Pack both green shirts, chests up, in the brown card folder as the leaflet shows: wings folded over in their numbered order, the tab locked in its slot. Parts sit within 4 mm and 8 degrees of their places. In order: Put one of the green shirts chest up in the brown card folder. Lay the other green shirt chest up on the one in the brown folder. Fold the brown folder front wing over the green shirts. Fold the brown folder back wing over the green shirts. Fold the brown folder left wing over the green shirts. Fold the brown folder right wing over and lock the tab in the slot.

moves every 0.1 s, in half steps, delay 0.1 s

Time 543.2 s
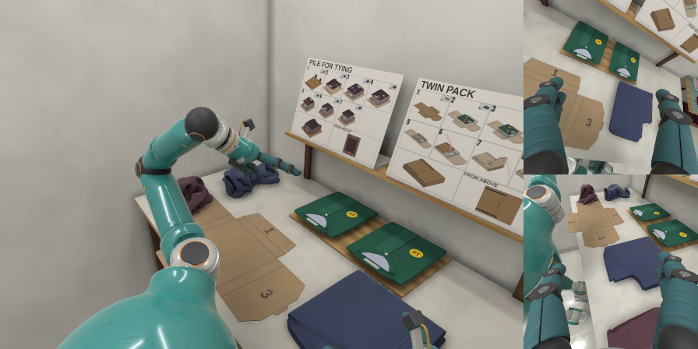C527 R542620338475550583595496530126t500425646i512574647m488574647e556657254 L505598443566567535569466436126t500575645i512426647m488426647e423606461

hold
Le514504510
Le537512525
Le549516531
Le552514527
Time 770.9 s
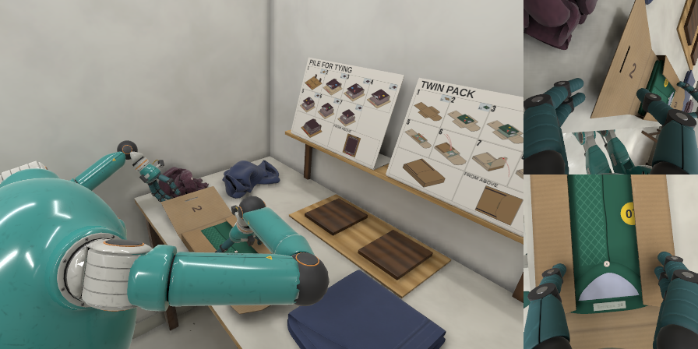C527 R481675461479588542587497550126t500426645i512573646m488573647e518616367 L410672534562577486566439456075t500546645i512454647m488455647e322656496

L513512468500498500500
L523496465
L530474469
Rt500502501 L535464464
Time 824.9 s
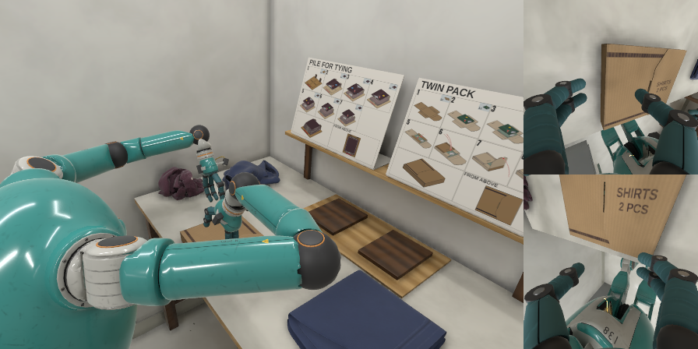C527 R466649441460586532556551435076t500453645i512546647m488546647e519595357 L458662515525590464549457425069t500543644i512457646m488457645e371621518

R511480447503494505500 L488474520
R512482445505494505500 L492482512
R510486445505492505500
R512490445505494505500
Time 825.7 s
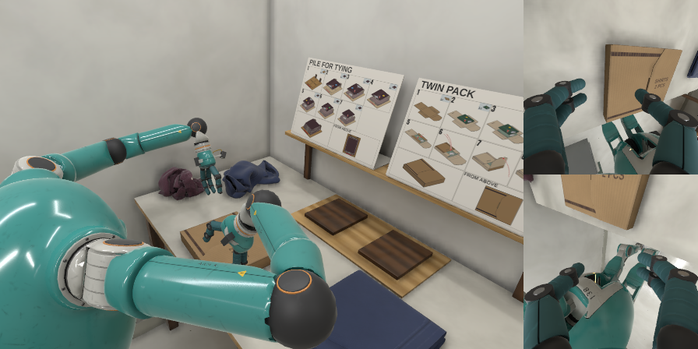C527 R471642415449579533558560446076t500453645i512546647m488546647e510587325 L455657518524590464549456425069t500543644i512457646m488457645e370618519

hold
R501502498
hold
hold
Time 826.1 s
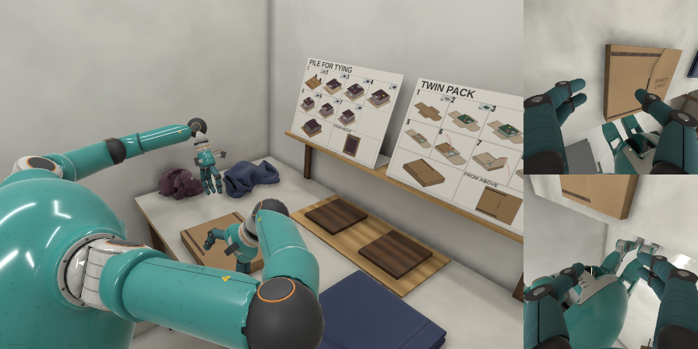C527 R473642409447578533559562448076t500453645i512546647m488546647e505583317 L455657518524590464549457425069t500543644i512457646m488457645e370618519

hold
L500498500
L500498500
hold
hold
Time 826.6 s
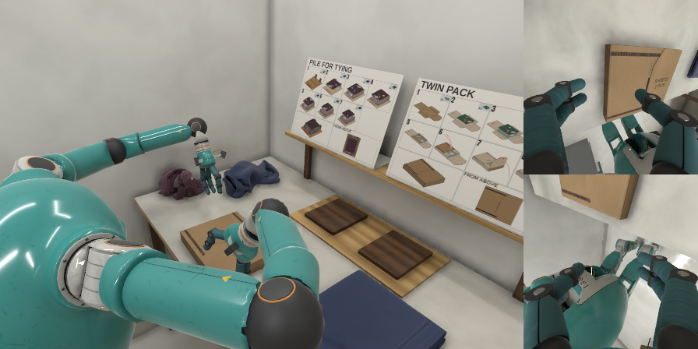C527 R473642409447578533559562448076t500453645i512546647m488546647e505583317 L455657518524590464549457425069t500543644i512457646m488457645e370618519

L480492527510514501500t500503502i500498501m500497501
L459486555518528501500t500512502i500489501m500489501
L452484565523532500500t500515501i500483501m500483501
L450490565522532502500t500514500i500486500
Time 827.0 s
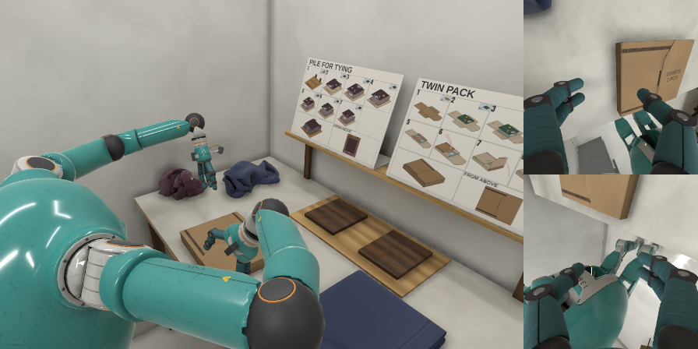C527 R473642409447578533559562448076t500453645i512546647m488546647e505583317 L451655524520592468541462417076t500547645i512454646m488454646e369615520

L446492564522532502500
L445494561520530502500t500504500
L446494559520528502500
L446496559520528502500
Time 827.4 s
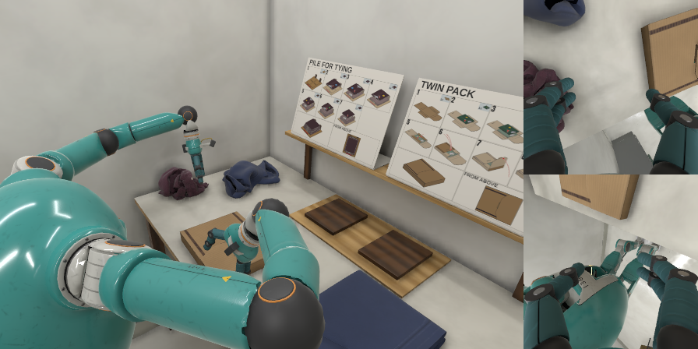C527 R473642409447578533559562448076t500453645i512546647m488546647e505583317 L439653539513597479520477405103t500560645i512441646m488440647e363610521

L443500561520528502500
L441502560518526501500
L442504558516524501500
L444508559516522501500
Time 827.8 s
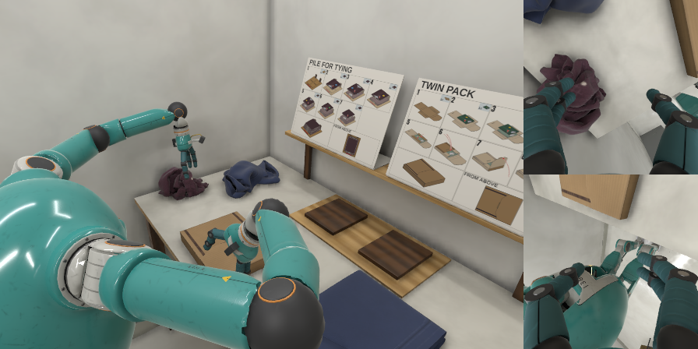C527 R473642409447578533559562448076t500453645i512546647m488546647e505583317 L425653554509599492497492400103t500561645i512440646m488440647e356607522

L448512560512518501500
L452518557510512501500
L468542539
L487562515502502501500
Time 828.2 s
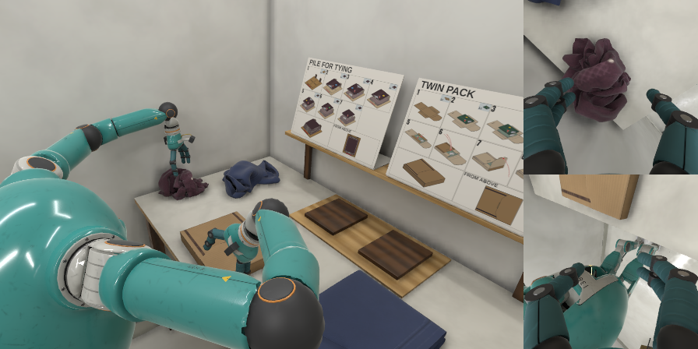C527 R473642409447578533559562448076t500453645i512546647m488546647e505583317 L413657566508600500485501401104t500561645i512440646m488440647e349607522

L499570502
L502562501
L500538500
hold
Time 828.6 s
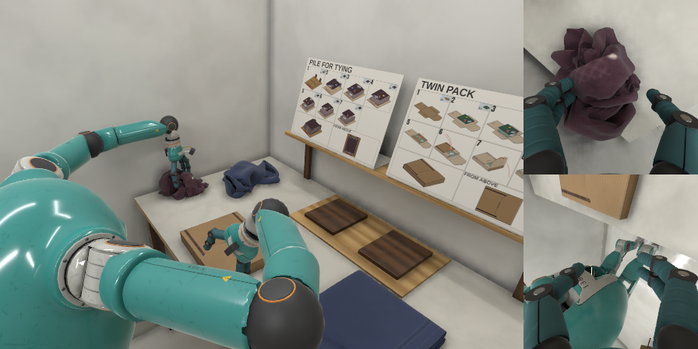C527 R473642409447578533559562448076t500453645i512546647m488546647e505583317 L413670567507600500485501401104t500561645i512440646m488440647e349612521

hold
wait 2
L502518501
L502534501t500498500i500502500m500502500
L500540500
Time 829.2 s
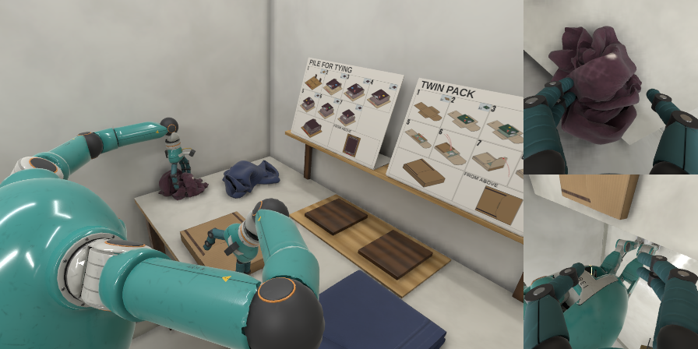C527 R473642409447578533559562448076t500453645i512546647m488546647e505583317 L413672567508600500485501401104t500561645i512440646m488440647e349613521

L499534502
L500522500
hold
hold
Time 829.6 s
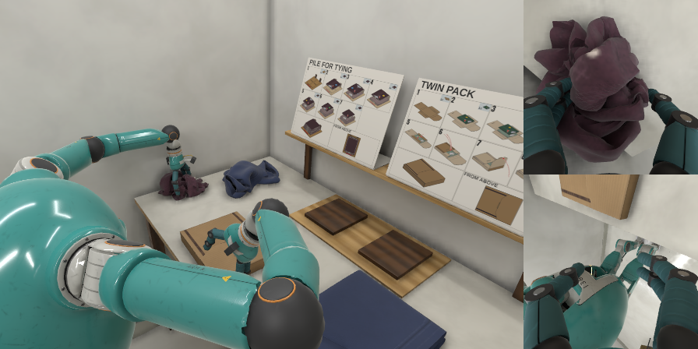C527 R473642409447578533559562448076t500453645i512546647m488546647e505583317 L413679567507600500485501401100t500559645i512442646m488442646e350617521

Lt500497500i500505500m500505500
Lt500489500i500513500m500513500
Li500513500
Lt500491500i500513497m500513497
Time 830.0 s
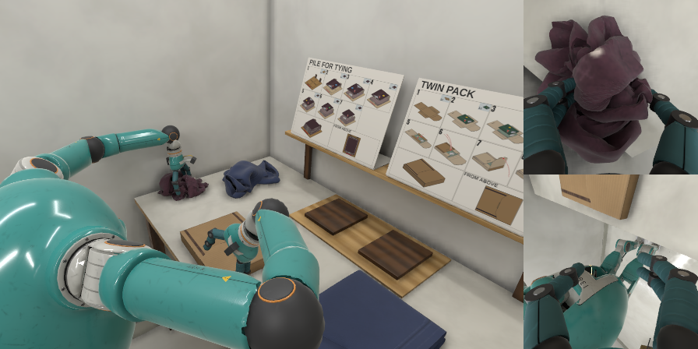C527 R473642409447578533559562448076t500453645i512546647m488546647e505583317 L413680567508600500485501401088t500553645i512449646m488448646e349617521

Lt500495500i500513490m500513491
Lt500496500i500513486m500513486
Lt500494496i500505493m500505493
Lt500492492i500503494m500504493
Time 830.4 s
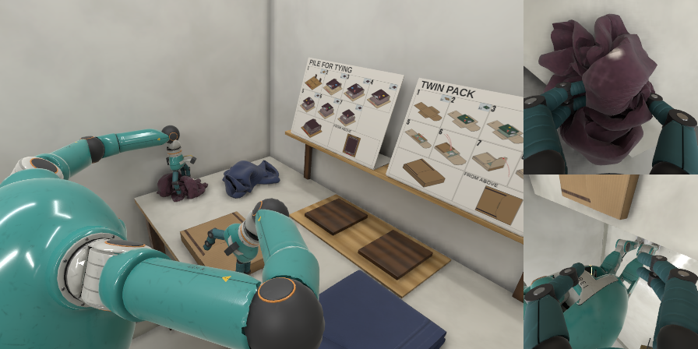C527 R473642409447578533559562448076t500453645i512546647m488546647e505583317 L413680567507600500485501401064t500546645i512465636m488465636e349617521

Lt500491489
Lt500494493
Lt500496495
Lt500497496
